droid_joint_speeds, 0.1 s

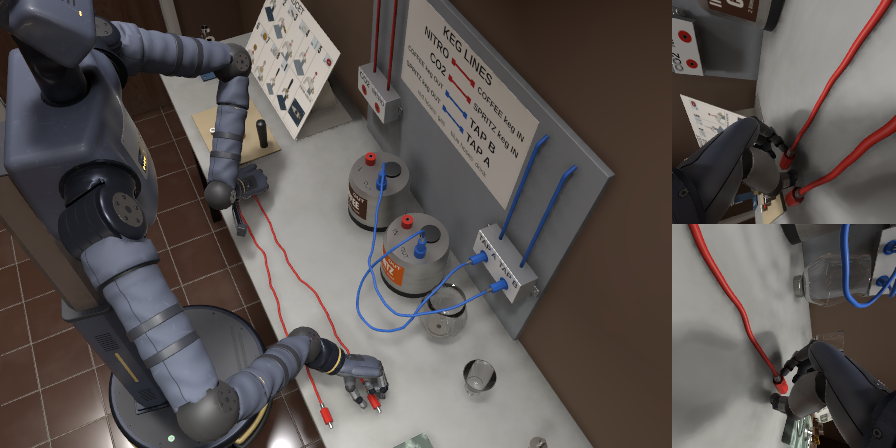R joints 30 60 -80 94 -12 -56 61, 469 -443 894, 12 -63 -77, 98 19 0, 17, tips 15 24 124, 15 69 126, 6 43 74, -10 40 66, -21 39 60. L joints 61 16 -134 104 31 -107 116, 325 208 894, -14 62 -77, -98 -22 0, 17, tips 15 -24 124, 15 -69 126, 7 -43 74, -10 -40 66, -22 -39 60. Torso joints 909. Base. Camera 276 -844 2180, 15 55 -82, 96 -27 0

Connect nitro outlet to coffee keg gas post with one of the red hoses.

[0.00, 0.00, 0.00, 0.00, 0.00, 0.00, 0.00, 0.82, 0.000, 0.000, 0.000, 0.000, 0.000, 0.000, 0.000, 0.000, 0.000, 0.000, 0.000, 0.000, 0.000, 0.000, 0.000, 0.00, 0.00, 0.00, 0.00, 0.00, 0.00, 0.00, 0.82, 0.000, 0.000, 0.000, 0.000, 0.000, 0.000, 0.000, 0.000, 0.000, 0.000, 0.000, 0.000, 0.000, 0.000, 0.000, 0.000, 0.000, 0.000, 0.00]
